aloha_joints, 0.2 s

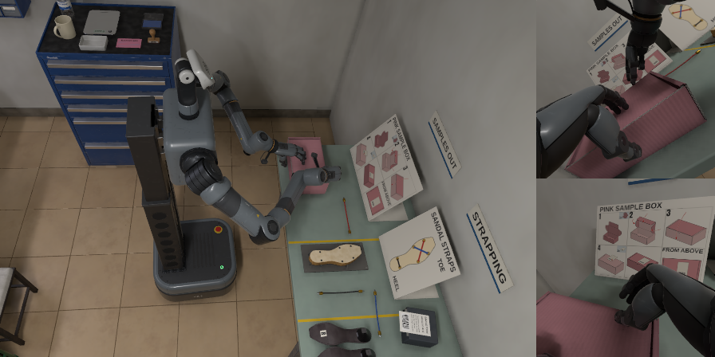R joints 41 36 -63 89 21 -34 96, 647 19 111, 7 64 -77, 99 -10 0, 22, tips 16 25 124, 25 64 125, 6 64 124, -13 40 67. L joints 22 52 -71 117 -26 -62 93, 502 92 84, 38 -3 -92, -92 8 -38, 71, tips 16 -5 124, 28 -91 125, 6 -93 124, -16 -89 121. Torso joints 742. Base. Camera 79 -969 1543, 16 55 -82, 98 -16 9
[0.391, 0.912, -1.245, 2.037, -0.456, -1.074, 1.622, 0.74, 0.016, -0.005, 0.124, 0.028, -0.091, 0.125, 0.006, -0.093, 0.124, -0.016, -0.089, 0.121, 0.715, 0.625, -1.094, 1.555, 0.372, -0.595, 1.668, 0.23, 0.016, 0.025, 0.124, 0.025, 0.064, 0.125, 0.006, 0.064, 0.124, -0.013, 0.040, 0.067, 0.742, 0.000, 0.000, 0.000]

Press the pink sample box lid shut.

[0.393, 0.912, -1.247, 2.035, -0.446, -1.071, 1.621, 0.69, 0.016, -0.004, 0.124, 0.028, -0.088, 0.125, 0.006, -0.087, 0.125, -0.016, -0.088, 0.121, 0.716, 0.624, -1.094, 1.553, 0.373, -0.594, 1.667, 0.19, 0.016, 0.028, 0.124, 0.025, 0.064, 0.125, 0.006, 0.064, 0.124, -0.013, 0.040, 0.067, 0.742, 0.000, 0.000, 0.000]
